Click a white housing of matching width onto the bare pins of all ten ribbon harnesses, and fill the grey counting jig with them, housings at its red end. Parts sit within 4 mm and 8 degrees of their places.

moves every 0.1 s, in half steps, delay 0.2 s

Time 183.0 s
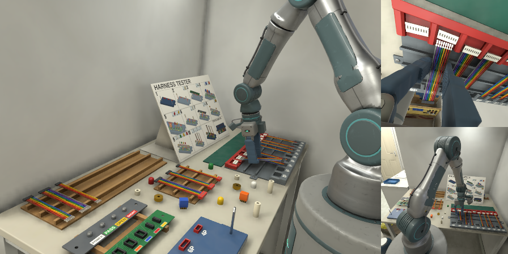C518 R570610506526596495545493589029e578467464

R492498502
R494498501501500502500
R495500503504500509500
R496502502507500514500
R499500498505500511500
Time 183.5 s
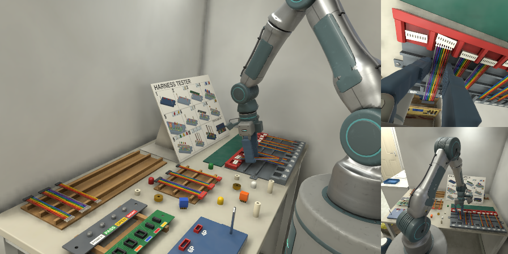C518 R568610507525597495545493589029e577468465

R499498498
hold
hold
R497498499
R492498502
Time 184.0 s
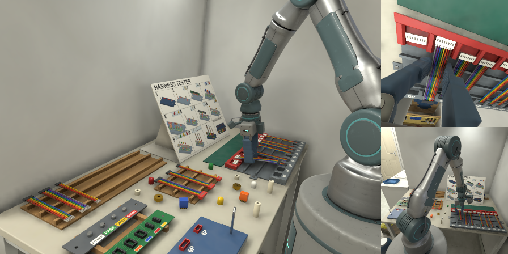C518 R567611508519598498546493589029e579467464

R490498503
R487498506501500502500
R486498507
R484496508504500503500
hold
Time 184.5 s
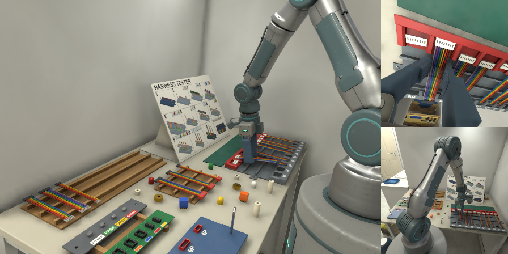C518 R567611508519598498546493589029e578468465

R486498507
R496496502
R507496497
R514496491504500509500
R517496490508500516500
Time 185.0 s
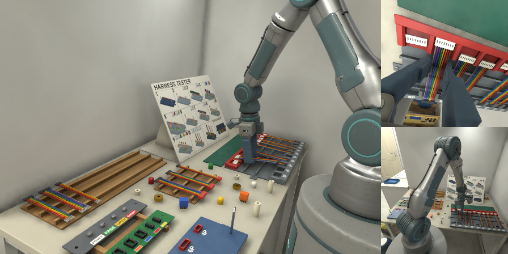C518 R567611508519598498546493589029e578467464

R517496490511500519500
R510498493511500519500
R505500496506500513500
R501498497503500505500
hold
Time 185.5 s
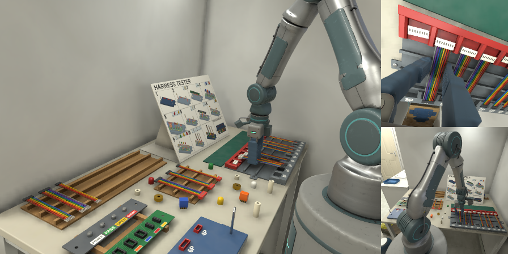C518 R570611506506600506547492588029e584463461

R501498497
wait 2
R502498499
R504500498499500498510
R504500498499500498503
R501496497
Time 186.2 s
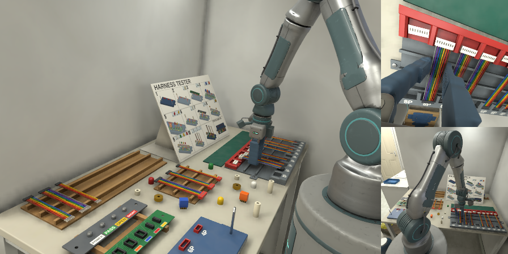C518 R570611507504600507547492588029e585463461

R497480495500498500500
R486464489500490500500
R452460469500468500500
R418468447500446500488
R398478434500432500500
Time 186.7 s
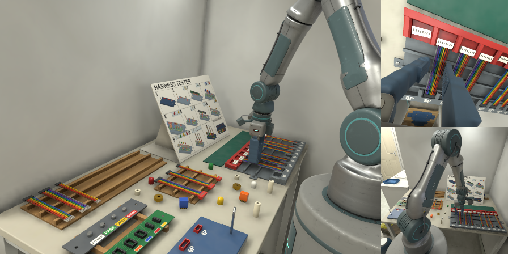C518 R569608506504600507544492589032e586461458

R392484430500428500500
R391488429498426502500
R389492431498424502500
R389494430498424502500
R389494429499426502500
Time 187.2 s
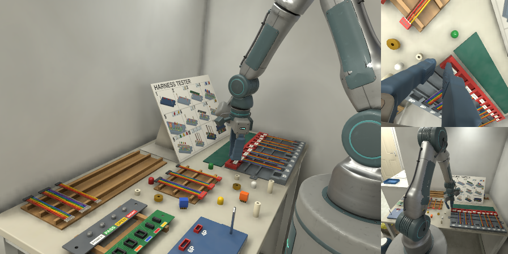C518 R543602490501600508486492599020e576458446

R390494429498426504500
R389496429498426503500
R388498430499426501500
R387498430498424501500
R388498431497424502500
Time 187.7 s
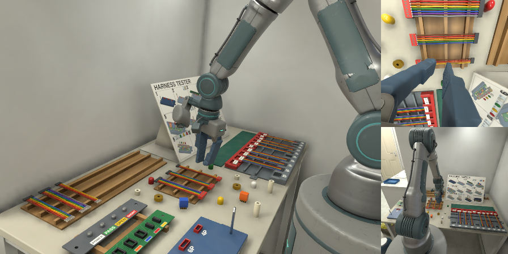C518 R513601472495600507426492567020e563460437

R390498431496424502500
R389500432498424501500
R389500431498426502500
R390502430498426502500
R390502433498426502500
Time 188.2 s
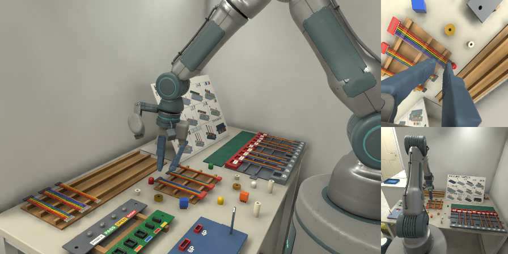C518 R483601454493600502400493504020e549467430

R390504432498426501500
R391506433497426501500
R392510435499428502500
R400512439499432502500
R425518452499448501500
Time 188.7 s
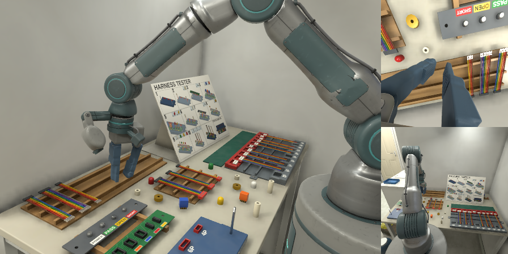C518 R453602436495600496421494440020e532482423

R452522471498466501500
R478516487499484503500
R494504497
hold
hold
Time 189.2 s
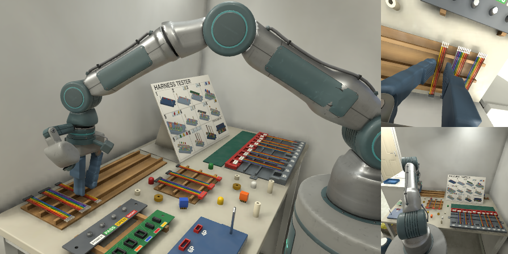C518 R435608425497600494452493413020e521497418

hold
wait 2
R504498503
R504496504
hold
hold
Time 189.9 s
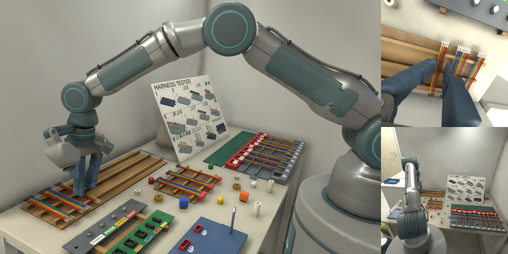C518 R435608426496600494452493413020e521497418

hold
R504510503
R505522502
R505524502
R503518501
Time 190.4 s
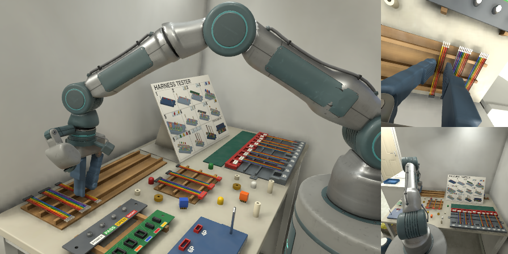C518 R436609426496600494452493413020e521497418

R503512501
R503504501500502500488
R503498501
R503498501500500500500
hold
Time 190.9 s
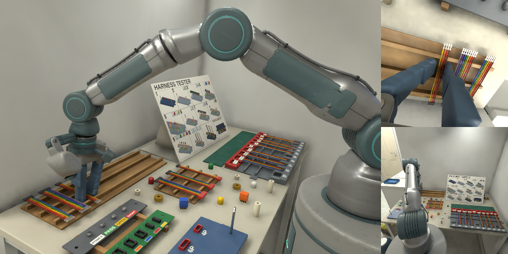C518 R436613426496600494451493413015e519500419

R503494501
R503476501
R506456504500502500500
R530444523501514502500
R556444547499528503500
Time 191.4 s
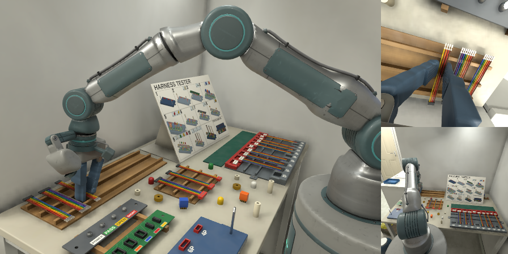C518 R436611426496600494451493413013e520499419

R582456566499542503500
R595472577501550504500
R600484580502552503500
R600486579503554503500
R601490578503554503500
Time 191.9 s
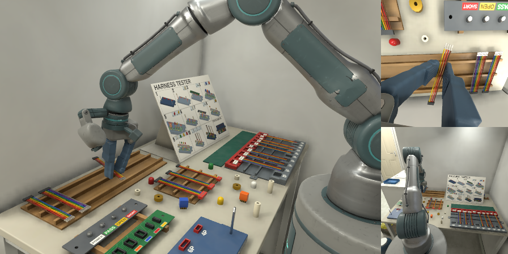C518 R454600441491600496425491434013e533481424

R602490578505556503500
R603492578505556503500
R601492578505556502500
R603494578506556502500
R602494577506558501500
